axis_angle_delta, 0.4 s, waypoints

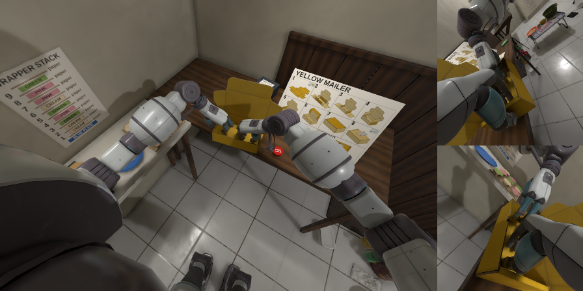R 629 56 825, 24 -2 -97, 17 98 3, 25, tips 21 35 153, 30 81 154, 6 81 154. L 620 203 848, 23 -2 -97, -3 100 -3, 30, tips 20 -33 152, 29 -81 153, 6 -84 153. Base. Camera 109 24 1522, 51 18 -84, 34 -94 0

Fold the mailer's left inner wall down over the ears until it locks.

right position: 0.1 -0.2 -1.3; rotation: -0.97 0.22 -0.04 0.7; gripper: 3.0; thumb: 0.0 0.0 0.0; index: 0.1 0.9 0.3; middle: 0.0 0.0 0.0
left position: 0.1 -0.3 -0.6; rotation: 0.58 0.75 -0.33 1.7; gripper: 3.6; thumb: 0.2 0.3 0.1; index: 0.0 -0.5 0.1; middle: 0.0 -0.3 0.1
base: 0.0 0.0 0.0
